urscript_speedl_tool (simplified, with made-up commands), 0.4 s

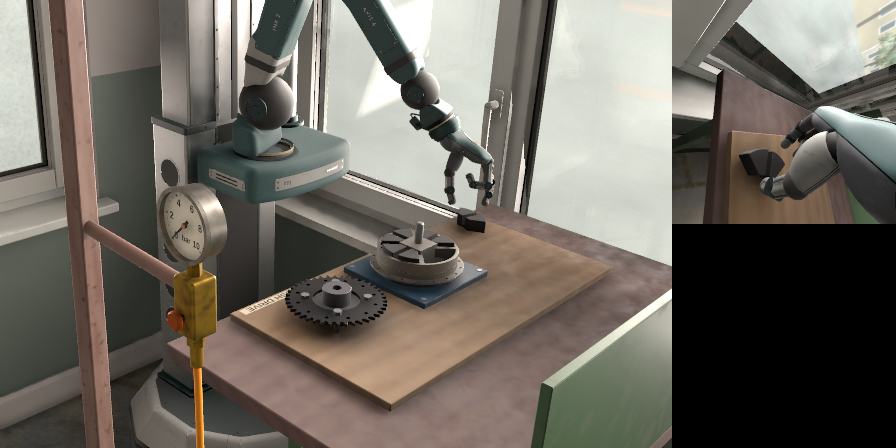R 293 637 1614, -1 95 -30, 100 2 3, 32, tips 15 14 124, 15 79 125, 6 44 74. Base. Camera 705, 2 40 92, 100 -4 0

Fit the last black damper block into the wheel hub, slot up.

speedl(in_tool([0.004, 0.002, 0.009, 0.00, 0.00, 0.00]), a=5)
rq_move(169)
set_thumb([0.000, 0.000, 0.000])
set_index([0.000, 0.000, 0.000])
set_middle([0.000, 0.000, 0.000])
set_base([0.000, 0.000, 0.000])
